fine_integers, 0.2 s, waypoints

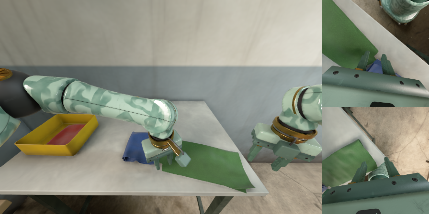R 423 -319 921, 1 0 -100, -50 -87 0, 51. L 442 -10 881, 2 -6 -100, -38 92 -6, 35. Base. Head 0 32. Camera 226 0 1242, 85 0 -52, 0 -100 0
42320,-31911,92133,-30324,8093,-81,5053,44196,-961,88122,-6039,30701,-965,3485,0,0,0,-2,5513

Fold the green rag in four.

42310,-31899,92102,-30324,8094,-80,5053,44139,-875,87068,-6020,30623,-985,3485,-9,18,2,-23,5509
